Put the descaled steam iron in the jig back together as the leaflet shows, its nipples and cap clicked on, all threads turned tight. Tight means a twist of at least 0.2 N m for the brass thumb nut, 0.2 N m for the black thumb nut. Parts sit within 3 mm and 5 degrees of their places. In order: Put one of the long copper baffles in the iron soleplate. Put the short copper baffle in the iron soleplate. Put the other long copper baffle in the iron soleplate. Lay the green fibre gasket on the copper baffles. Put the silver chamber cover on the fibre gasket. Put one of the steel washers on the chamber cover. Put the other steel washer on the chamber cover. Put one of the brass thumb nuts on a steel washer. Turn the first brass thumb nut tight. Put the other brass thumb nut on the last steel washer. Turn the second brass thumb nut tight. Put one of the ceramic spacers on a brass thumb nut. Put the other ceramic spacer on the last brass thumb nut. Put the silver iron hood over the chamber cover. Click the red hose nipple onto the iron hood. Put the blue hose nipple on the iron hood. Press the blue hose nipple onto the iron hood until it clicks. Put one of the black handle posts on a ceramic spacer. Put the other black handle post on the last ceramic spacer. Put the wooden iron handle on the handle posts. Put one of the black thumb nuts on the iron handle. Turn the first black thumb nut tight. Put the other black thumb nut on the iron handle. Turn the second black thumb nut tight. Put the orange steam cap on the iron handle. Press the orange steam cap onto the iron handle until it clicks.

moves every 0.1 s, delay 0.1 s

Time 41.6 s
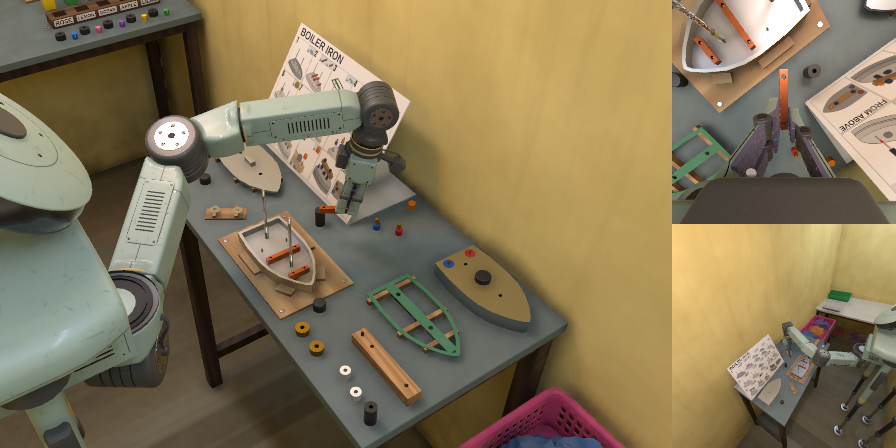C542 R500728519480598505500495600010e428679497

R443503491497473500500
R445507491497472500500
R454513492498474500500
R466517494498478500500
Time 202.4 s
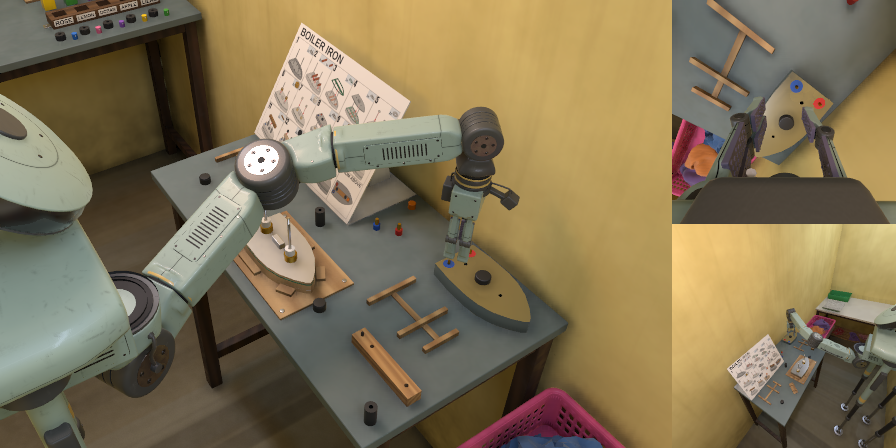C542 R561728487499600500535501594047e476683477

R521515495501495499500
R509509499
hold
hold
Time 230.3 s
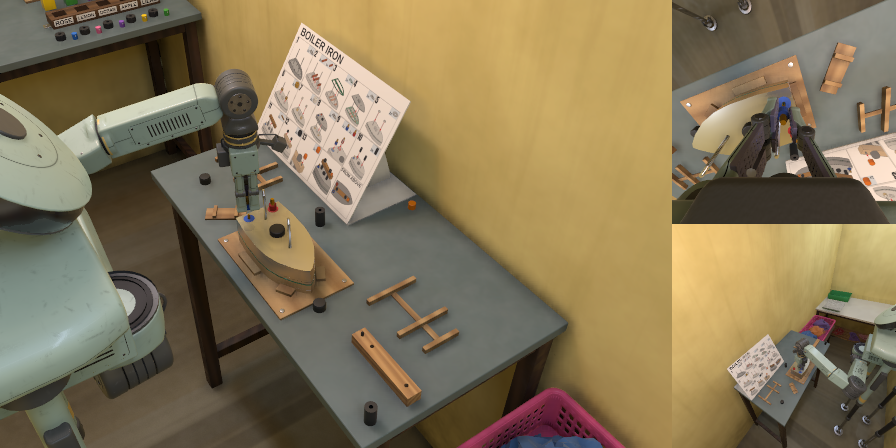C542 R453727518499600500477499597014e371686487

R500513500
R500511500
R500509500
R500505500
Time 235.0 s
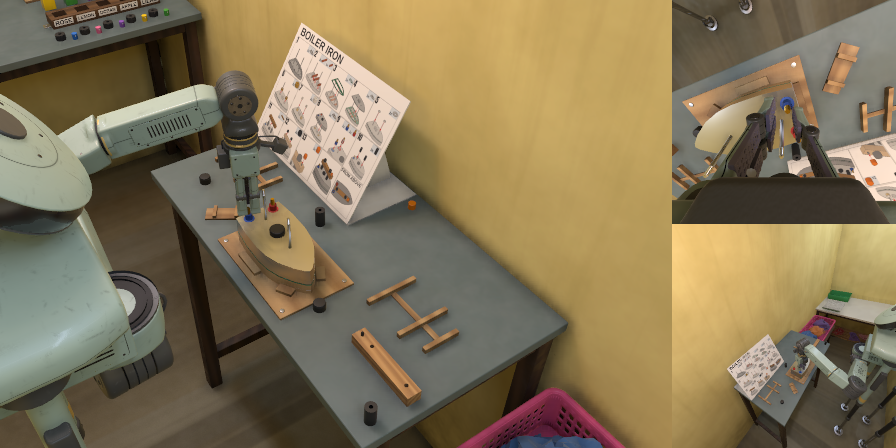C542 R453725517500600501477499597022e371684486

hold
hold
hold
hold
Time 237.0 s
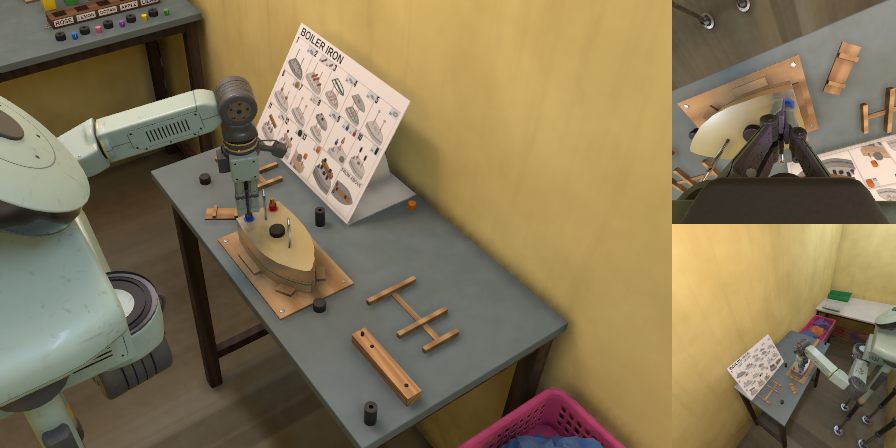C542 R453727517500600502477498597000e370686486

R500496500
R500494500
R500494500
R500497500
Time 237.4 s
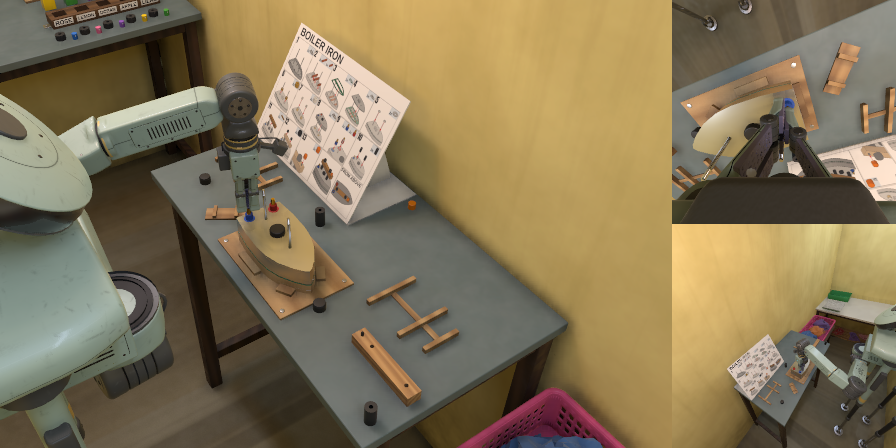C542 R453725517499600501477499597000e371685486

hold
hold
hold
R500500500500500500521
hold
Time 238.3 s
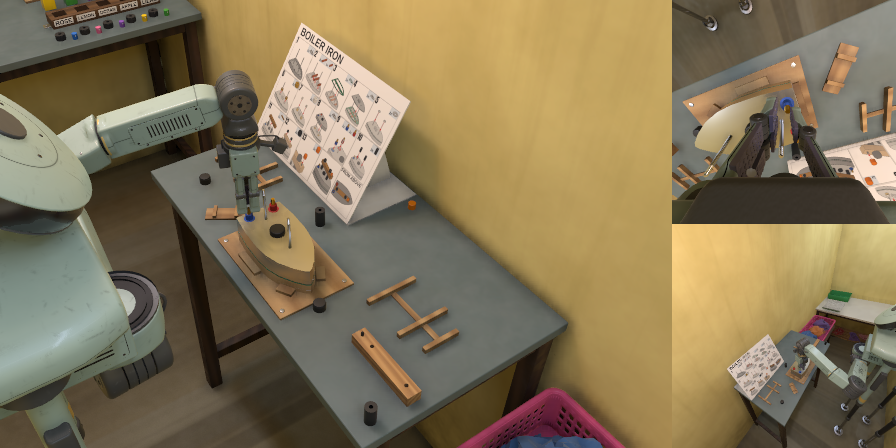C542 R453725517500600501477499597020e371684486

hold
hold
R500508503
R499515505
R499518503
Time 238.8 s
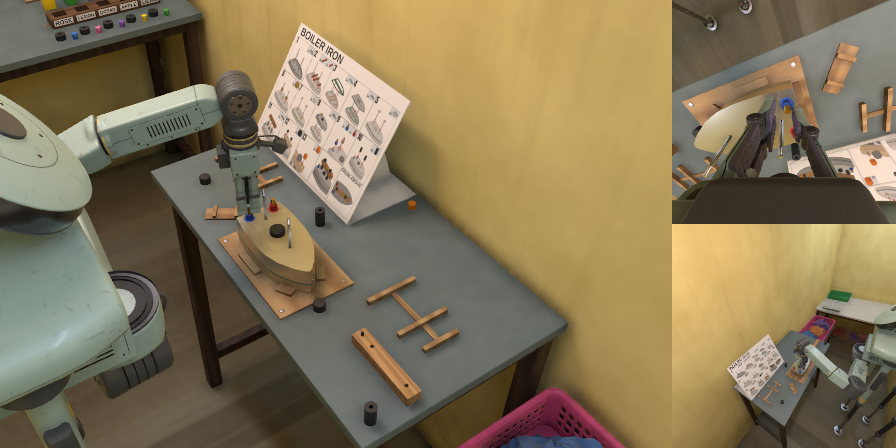C542 R453725517499600501477499597021e371685486

R499516501
R500510500
hold
R500501500
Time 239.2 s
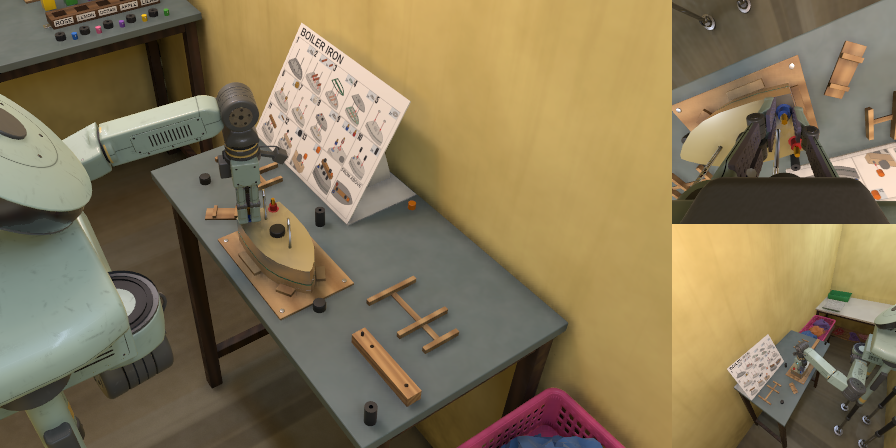C542 R453732518499600500477499597021e370688487

hold
R500500500500500500479
hold
hold
hold
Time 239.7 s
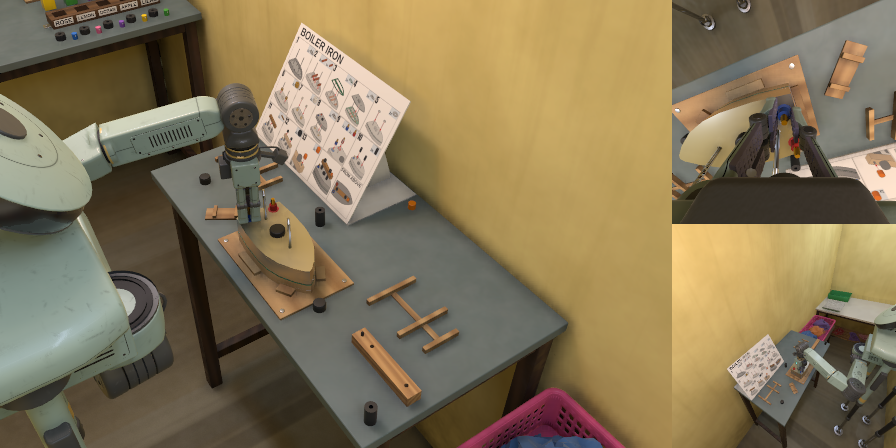C542 R453732518500600501477499597015e370688487

hold
hold
hold
hold
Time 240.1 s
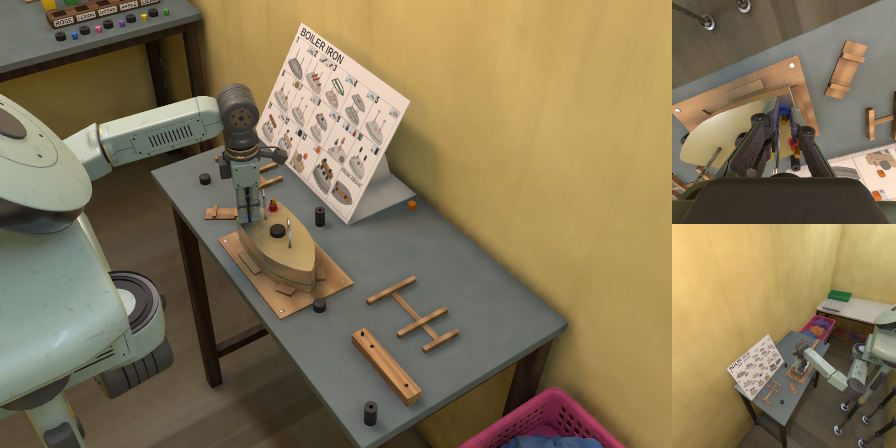C542 R453732518499600501478499597014e370688487

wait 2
R500499500
R500498500
R500497500
R500497500
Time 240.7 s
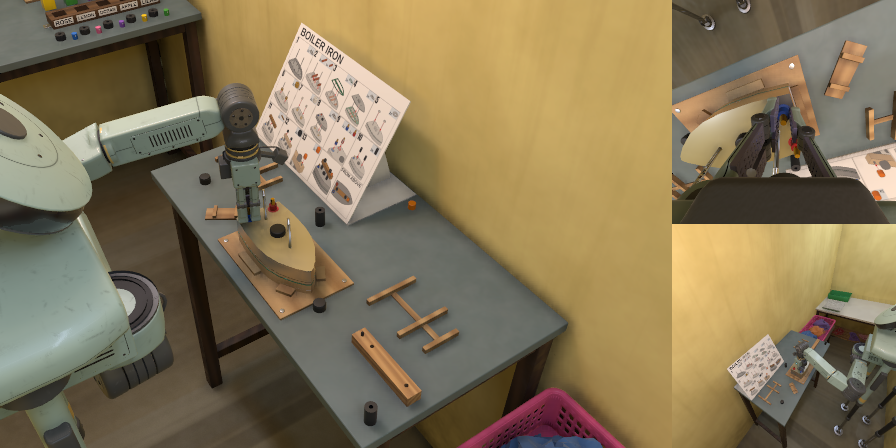C542 R453732518499600501478499597014e370688487

hold
hold
R500499500
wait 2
R500501500
R500503500
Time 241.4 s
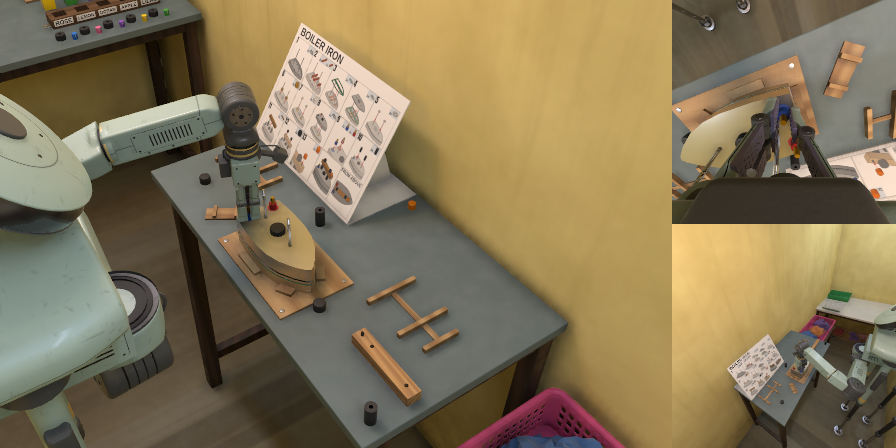C542 R453731518499600501478499597014e370687487

hold
hold
hold
R500500500500500500510
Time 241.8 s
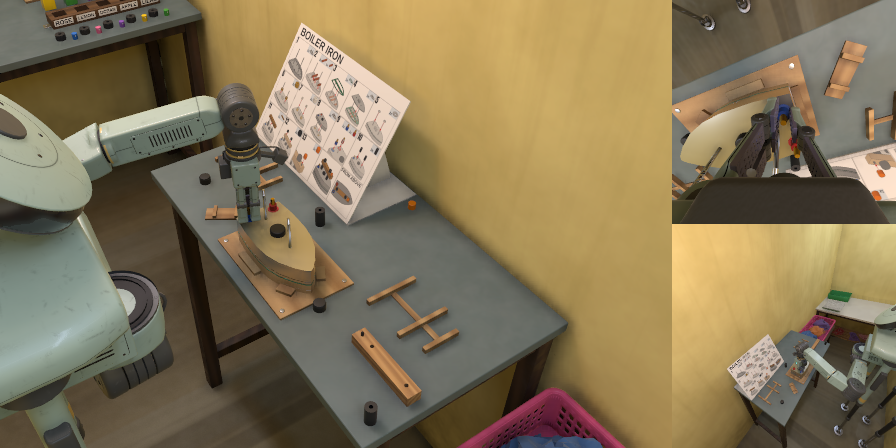C542 R453732518499600501478499597014e370688487

R500500500500500500508
hold
hold
hold
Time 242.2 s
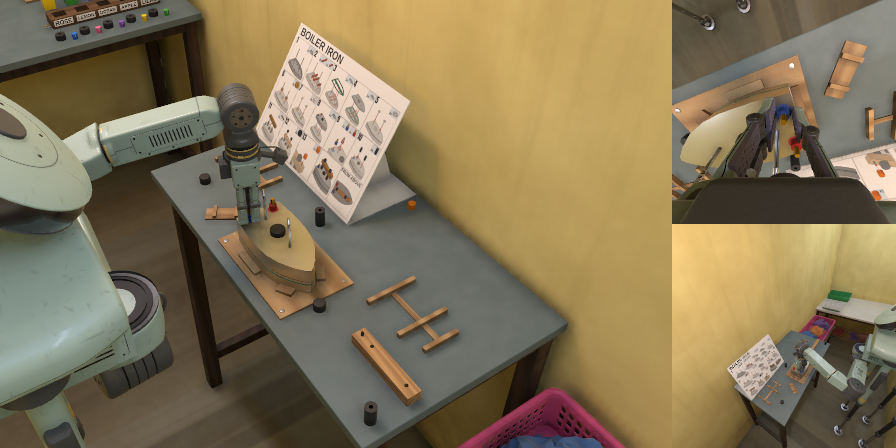C542 R453732518499600501478499597022e370688487

hold
R500490500500500500517
R501478499
R505462494
R510453488
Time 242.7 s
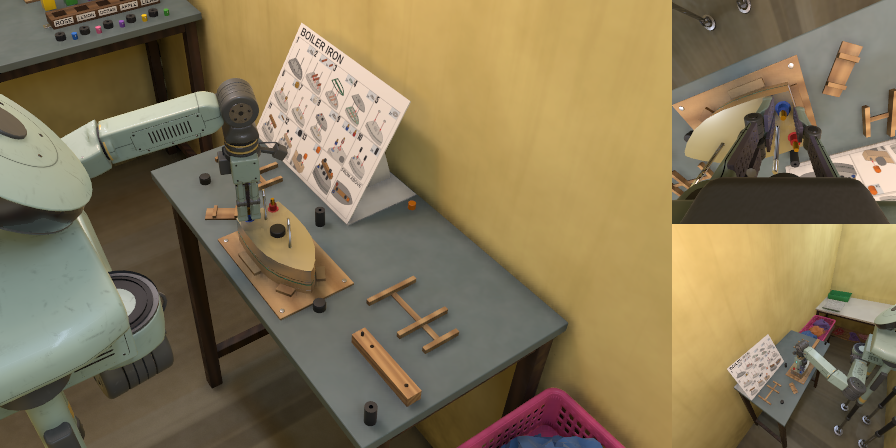C542 R453728518499600501477499597028e371686487

R521452477
R531459468e525476503
R541468463e534487512
R548477463e541491515
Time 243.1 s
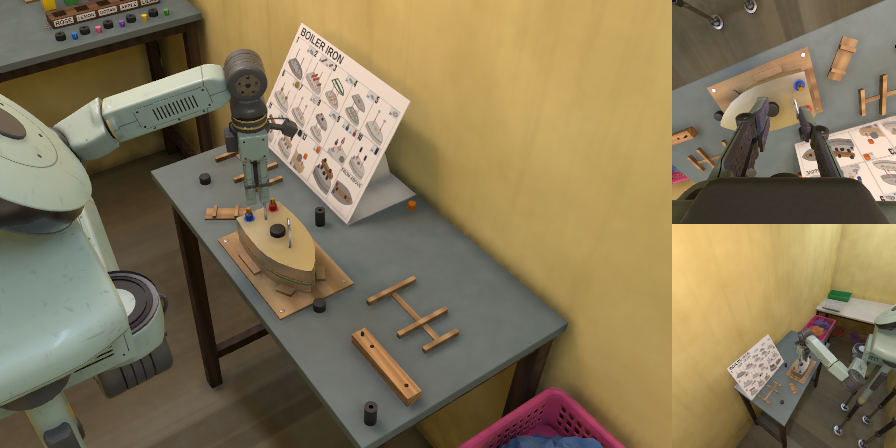C542 R463707508499600501477499597039e382674488

R548490475499499500500
R547500488
R540512510
R532521528500499499500
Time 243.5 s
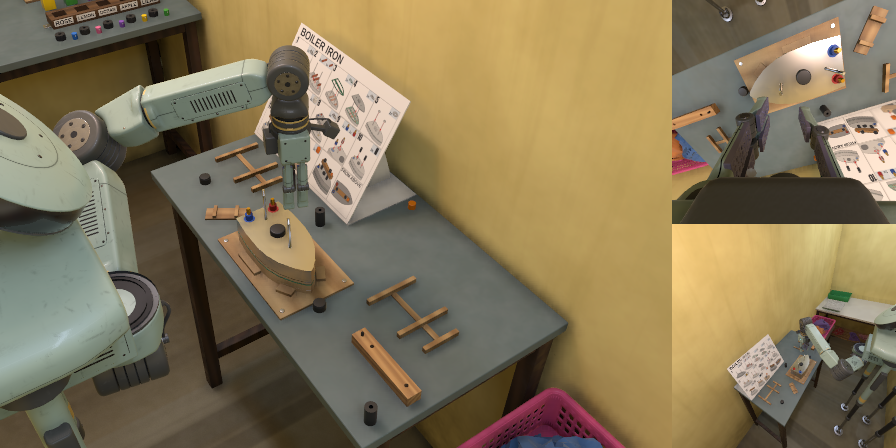C542 R480703499499600500477499597039e395671491

R520529544
R511534553e513514509
R504538555
R499539553
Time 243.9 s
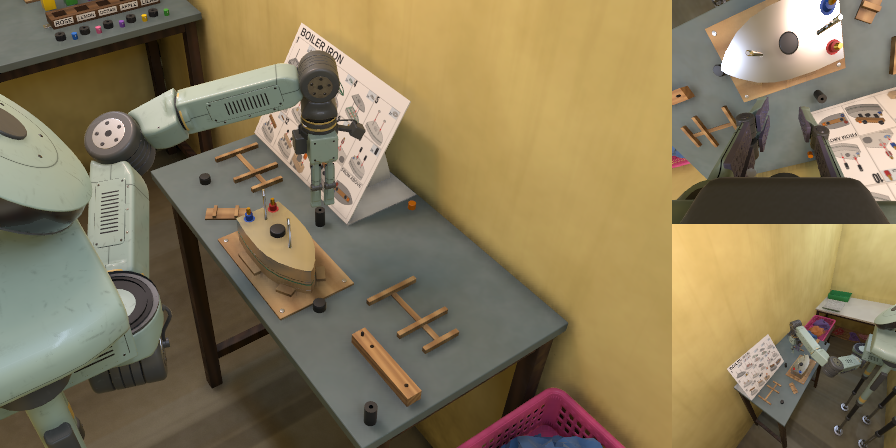C542 R490716517499600500476500597039e406678497

R497539542
R496536531
R496529519
R497520509
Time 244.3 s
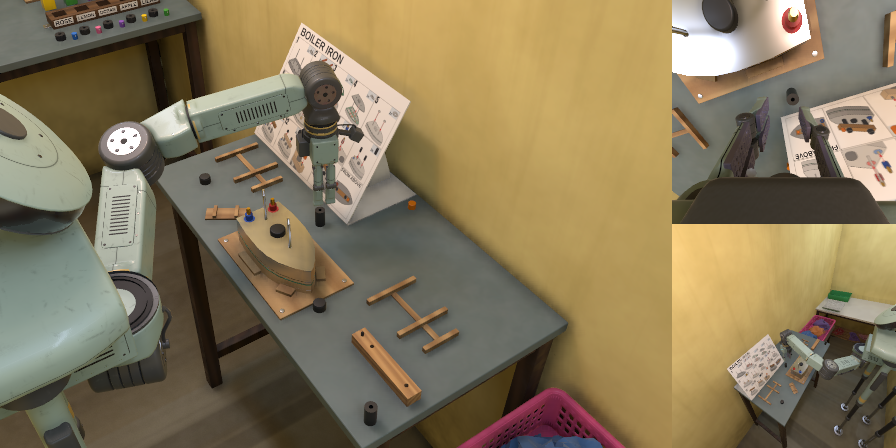C542 R490729531499600499476500597039e407684499

R498511503501499500500
hold
hold
R500500501
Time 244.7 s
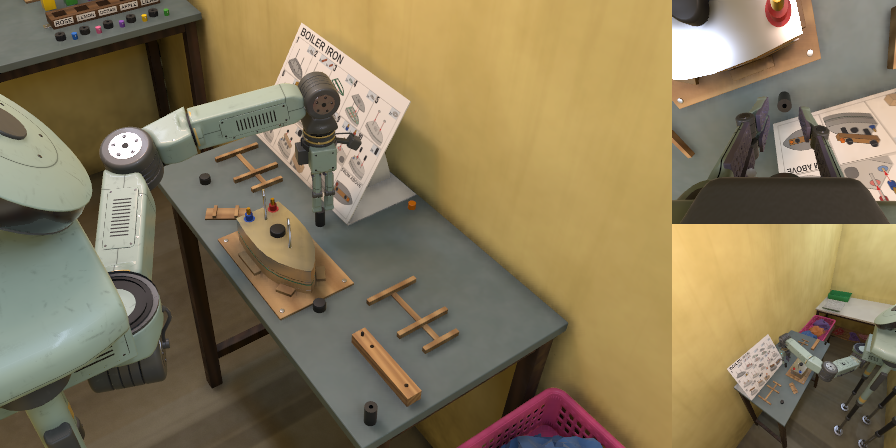C542 R489735533500600500475500597039e406687500

hold
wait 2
R500508500
R499516501
R499522501
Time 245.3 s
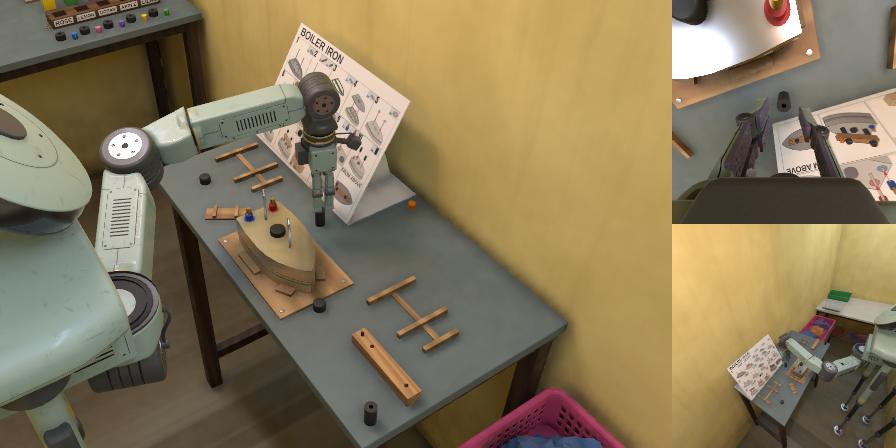C542 R489737534500600501475499597039e406688500

R500522501
R500519500
R500513500
R500507500
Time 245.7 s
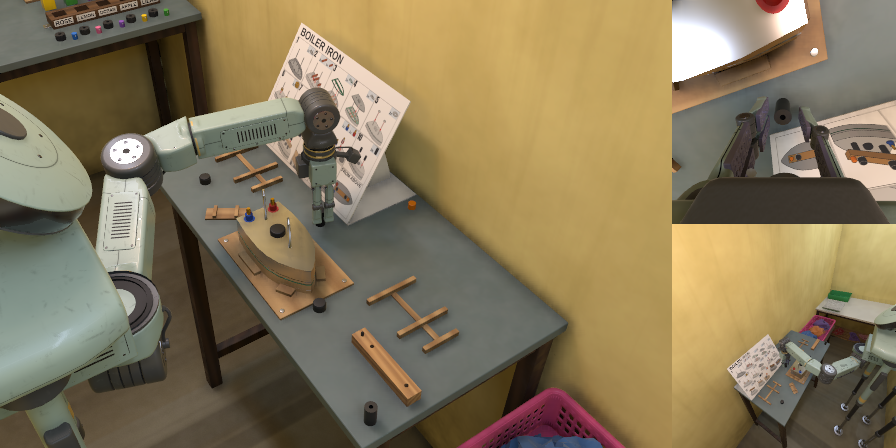C542 R489744534499600500475499597039e406691501

hold
hold
hold
R500499500500500500480
hold
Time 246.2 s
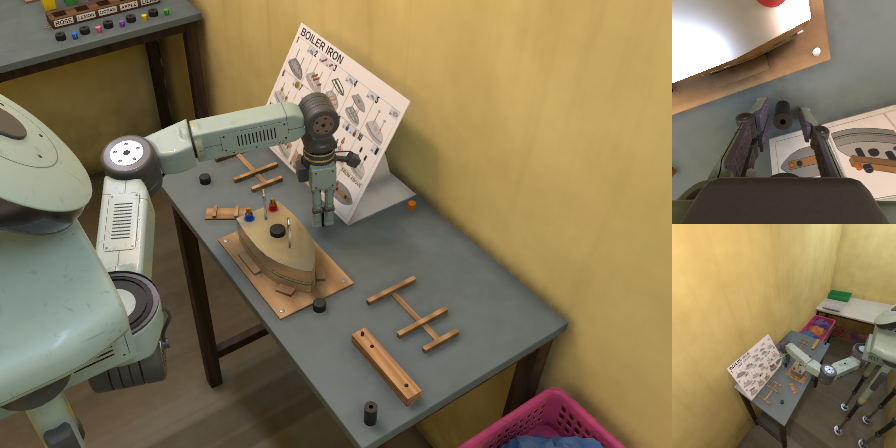C542 R489746534500600501475499597039e405692501

R500500500
hold
hold
R500500500500500500497
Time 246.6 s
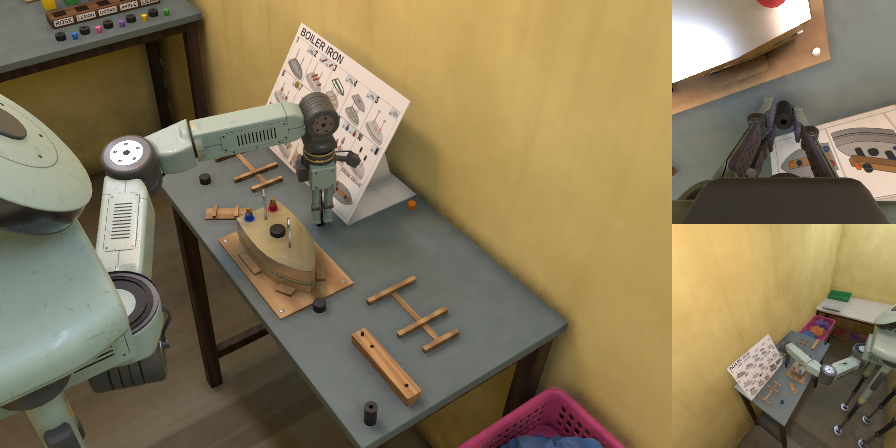C542 R489746534500600501475499597020e405692501

hold
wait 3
R500490500
R498478499
R491463494500498500500
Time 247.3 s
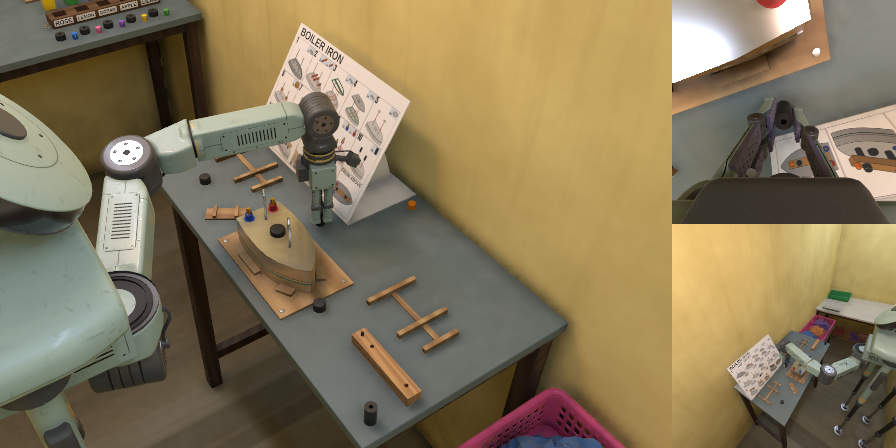C542 R489745534500600500475499597020e405692501

R483453490500497500500
R475448485500496500500
R468447481500495500500
R463450478499495500500
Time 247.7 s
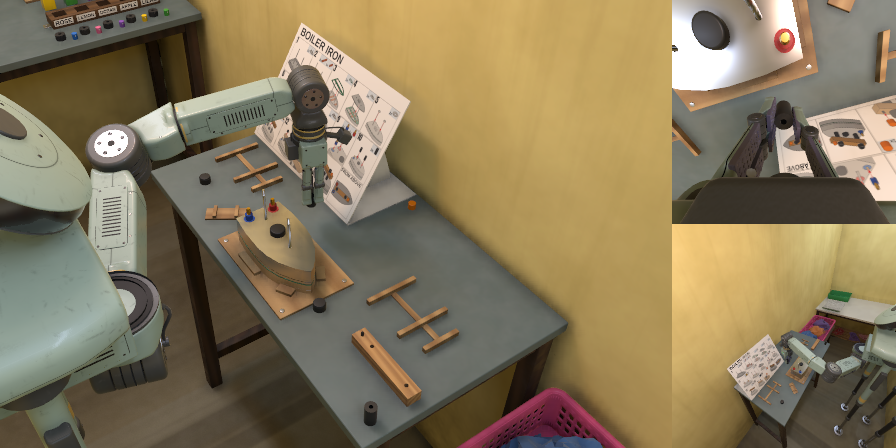C542 R483727531500600501471499596020e400683497

R462453478499495500500
R466460480499496501500e474486484
R471468482500496501500e480494489
R480479487499497501500e487503496
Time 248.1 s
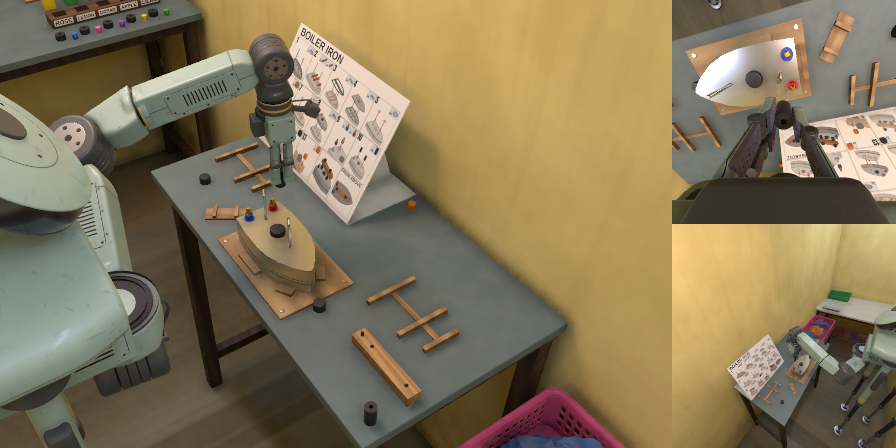C542 R468708522500600501465499594020e388674490

R486487492499497500500e492503498
R493494497
hold
hold
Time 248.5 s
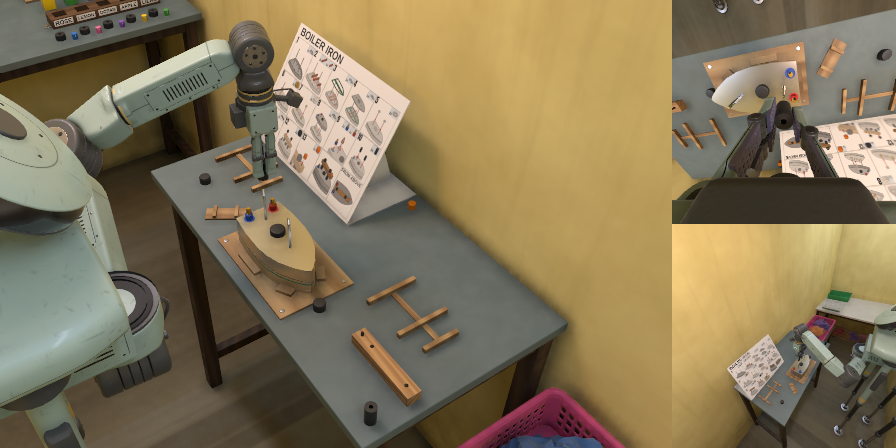C542 R462701518500600501462499592020e383675488

R500501500500500501500
R500500500
hold
hold
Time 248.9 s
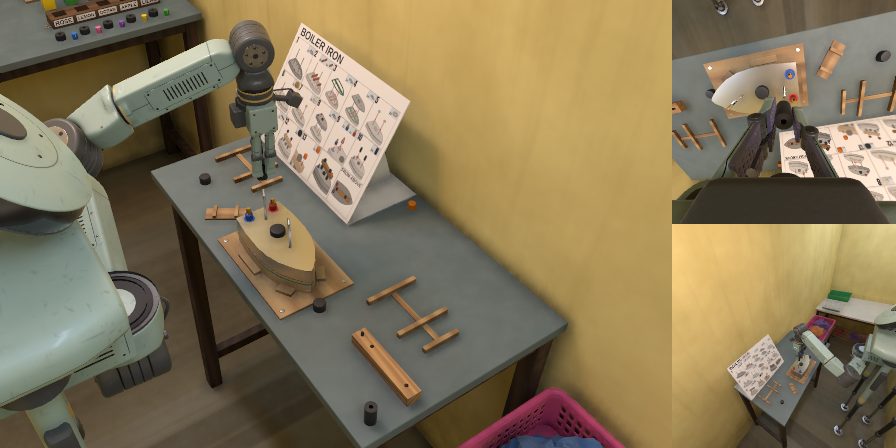C542 R462701518499600501462499592020e383674488

hold
R500508500
R500516500
R500520500
R500518500
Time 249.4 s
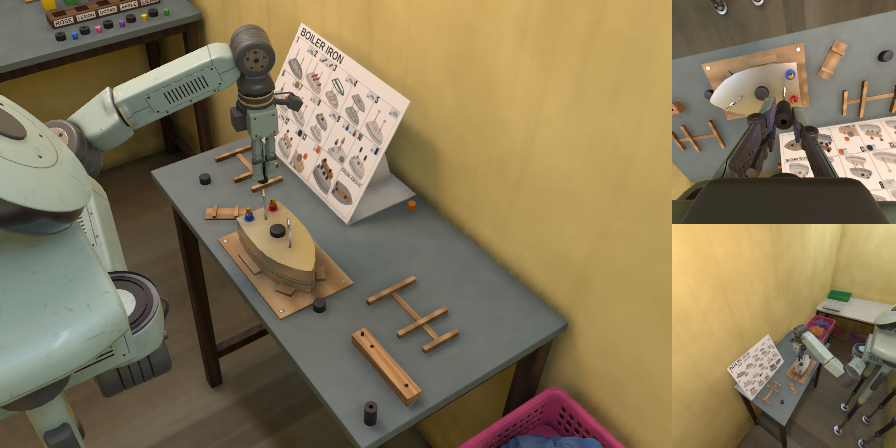C542 R462704518499600501462499592020e383676489

R500515500
R500513500
R500511500
R500510500
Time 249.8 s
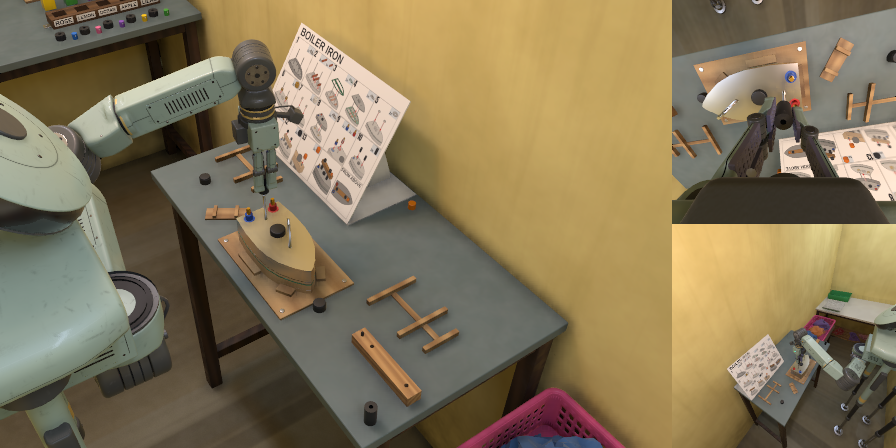C542 R462712518499600501462499592020e381679490

R500506500
hold
hold
R500510500
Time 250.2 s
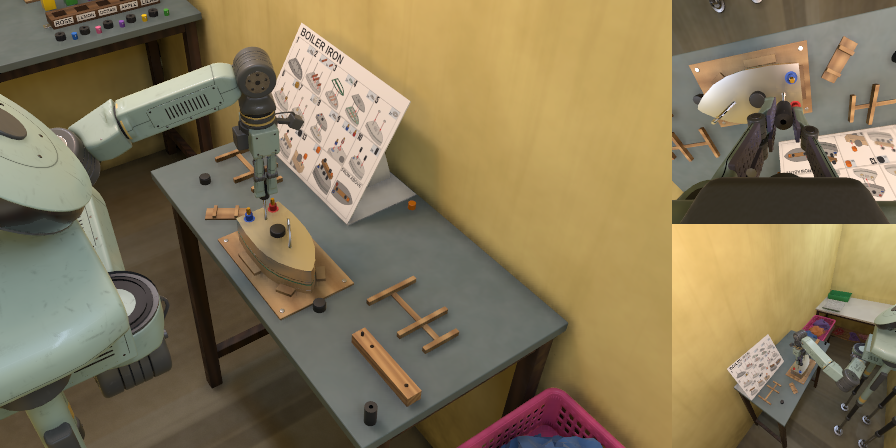C542 R462714518499600501462499592020e381680490

R500520500
R500529500
R500530500
R500525500
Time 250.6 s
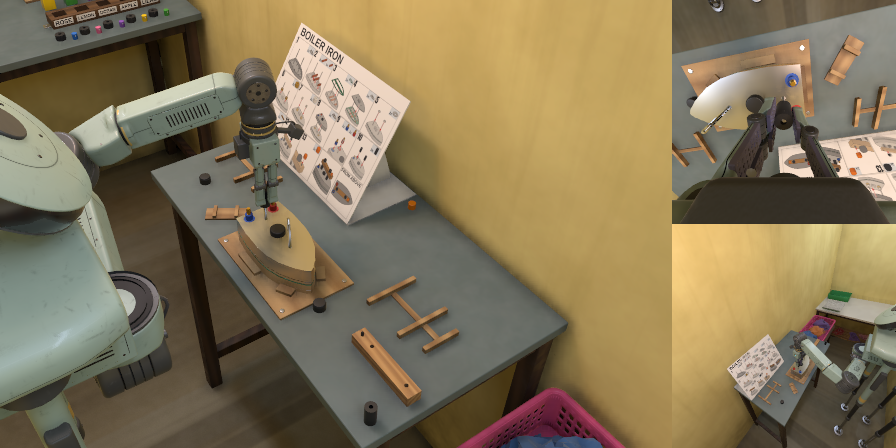C542 R462721518499600501461499592020e379684491

R500516500
R500508500
hold
hold
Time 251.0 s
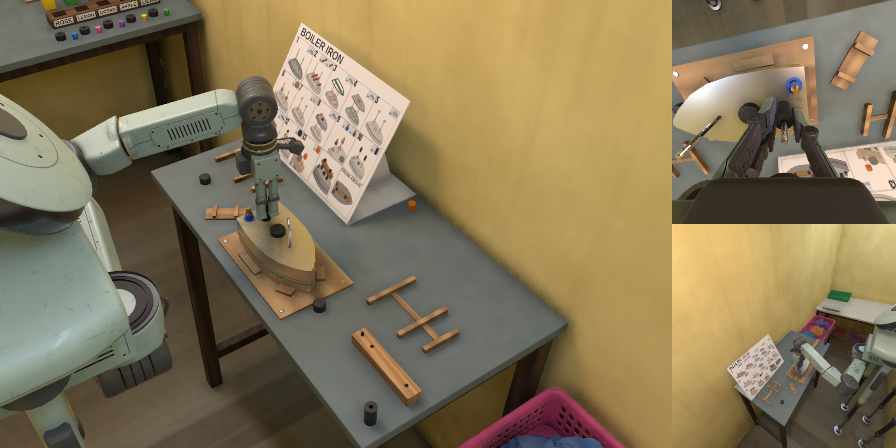C542 R462729518499600501462499592020e378687491

hold
R500499500500500500507
hold
hold
hold
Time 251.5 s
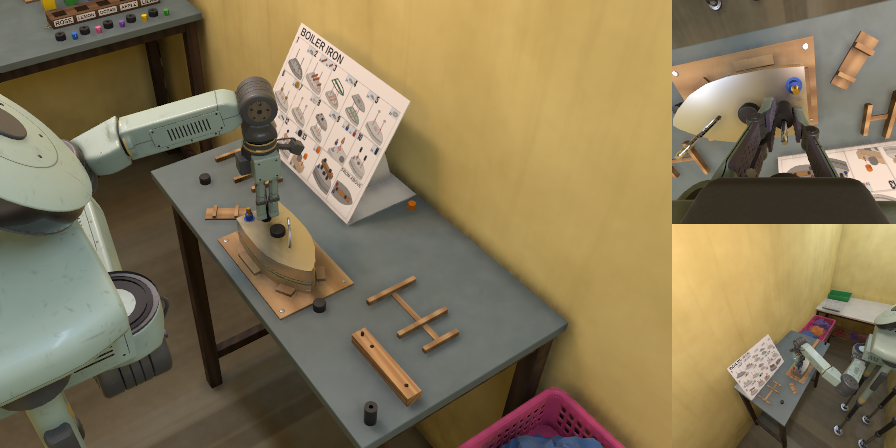C542 R462728518499600501462499592027e378687491

hold
hold
R500489500500500500511
R500476500
R500464500
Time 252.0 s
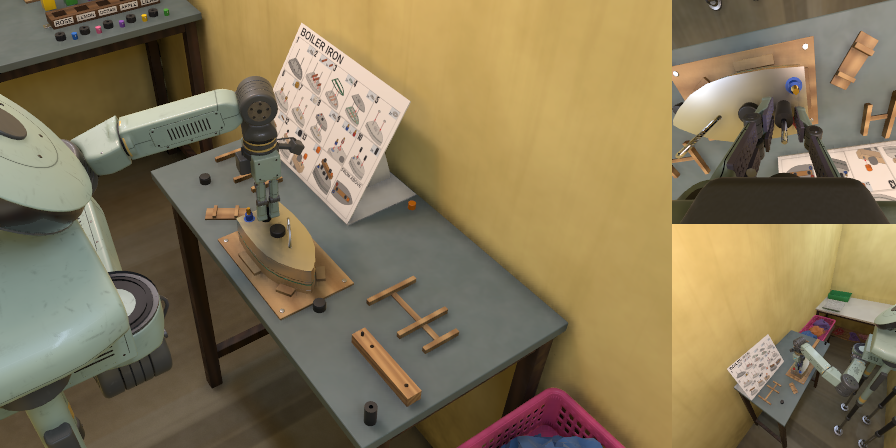C542 R462726518499600501462499592029e379685491

R501460498
R505466490500501500500
R511476478
R519488461500502500500
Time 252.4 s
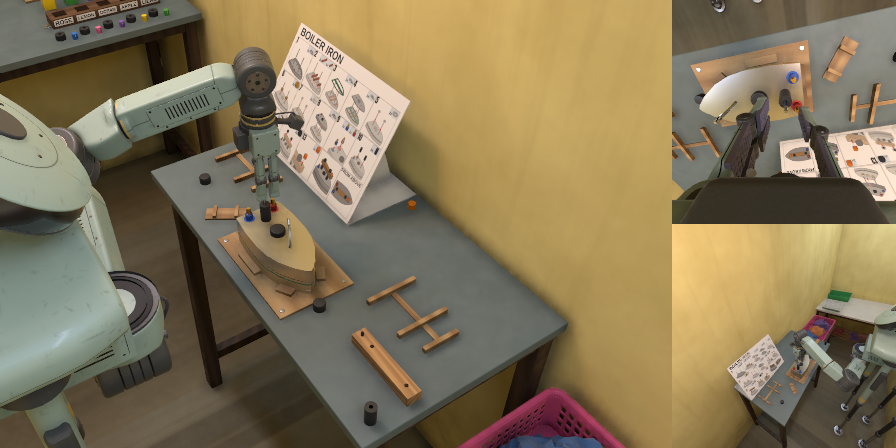C542 R462712517500600501462499592038e381679490

R526496446500502500500
R530503437500503500500
R531508436499502500500
R531511435499502500500
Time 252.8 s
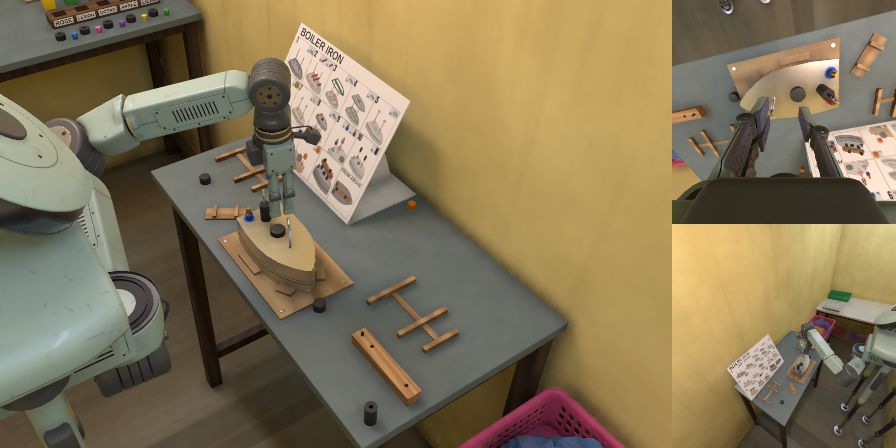C542 R472709497500600502465498594038e386674489

R531513436499502500500e531491506
R531514435499502500500e541502513
R531515437499502499500e547505514
R531517437499502499500e555509514
